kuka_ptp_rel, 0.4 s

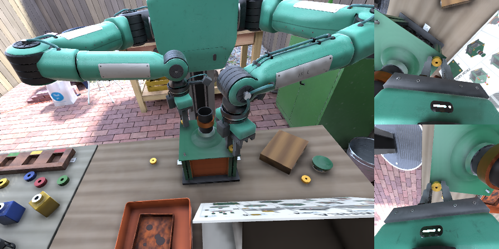R joints 95 30 -102 128 -92 80 169, 403 -68 967, 0 0 -100, 95 31 0, 24. L joints 90 29 -95 104 88 -85 -170, 548 77 968, 0 0 -100, 90 43 0, 25. Torso joints 654. Base. Camera 912 -6 1392, -75 -8 -65, 0 99 -12

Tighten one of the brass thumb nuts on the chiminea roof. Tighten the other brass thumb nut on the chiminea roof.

R: PTP_REL {A1 0.10, A2 -0.02, A3 0.03, A4 -0.14, A5 0.36, A6 0.06, A7 -25.13}
R: GRIP(39.2)
L: PTP_REL {A1 0.16, A2 -0.06, A3 -0.08, A4 -0.11, A5 0.10, A6 0.00, A7 25.05}
L: GRIP(35.7)
